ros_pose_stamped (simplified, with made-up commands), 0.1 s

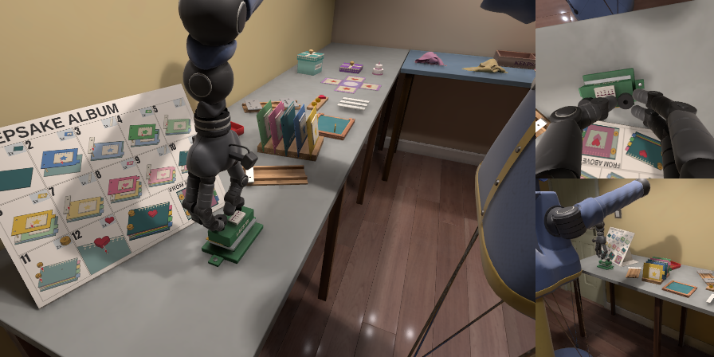R 606 117 96, 0 -1 -100, 20 98 -1, 23, tips 0 -24 176, 15 22 177, -15 22 178. Base. Camera 303 552 509, 36 -77 -54, -90 -43 1
pose: {position: {x: 0.6056, y: 0.1168, z: 0.0963}, orientation: {x: -0.099, y: -0.995, z: 0.003, w: 0.001}}
gripper: {position: 0.0234}
thumb: {thumb_x: 0.0000, thumb_y: -0.0240, thumb_z: 0.1759}
index: {index_x: 0.0152, index_y: 0.0220, index_z: 0.1772}
middle: {middle_x: -0.0152, middle_y: 0.0219, middle_z: 0.1778}
base: {forward: 0.0000, left: 0.0000, turn_left: 0.000}

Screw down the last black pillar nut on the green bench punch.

pose: {position: {x: 0.6076, y: 0.1158, z: 0.0962}, orientation: {x: 0.111, y: -0.994, z: 0.003, w: 0.001}}
gripper: {position: 0.0255}
thumb: {thumb_x: 0.0000, thumb_y: -0.0249, thumb_z: 0.1759}
index: {index_x: 0.0152, index_y: 0.0229, index_z: 0.1772}
middle: {middle_x: -0.0152, middle_y: 0.0234, middle_z: 0.1778}
